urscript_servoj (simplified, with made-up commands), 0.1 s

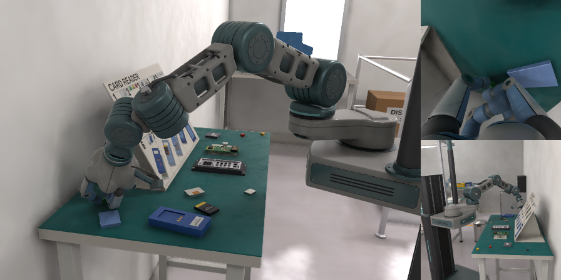R joints -45 -27 63 66 49 43 -30, 519 490 21, 51 -23 -83, 44 90 2, 13, tips 0 -14 157, -10 0 139, 0 17 159, 23 0 98. Torso joints 572. Base. Camera -94 1029 429, 50 -81 -32, -84 -54 3
servoj([-0.7774, -0.4662, 1.0963, 1.1464, 0.8627, 0.7462, -0.5210])
rq_move(235)
set_thumb([0.000, -0.014, 0.157])
set_index([-0.010, 0.000, 0.139])
set_middle([0.000, 0.017, 0.159])
set_ring([0.023, 0.000, 0.098])
set_torso([0.572])
set_base([0.000, 0.000, 0.0000])

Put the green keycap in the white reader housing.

servoj([-0.8142, -0.3939, 1.1197, 1.0386, 0.8784, 0.8785, -0.4936])
rq_move(236)
set_thumb([0.000, -0.017, 0.158])
set_index([-0.011, 0.000, 0.138])
set_middle([0.000, 0.013, 0.158])
set_ring([0.023, 0.000, 0.099])
set_base([0.000, 0.000, 0.0002])
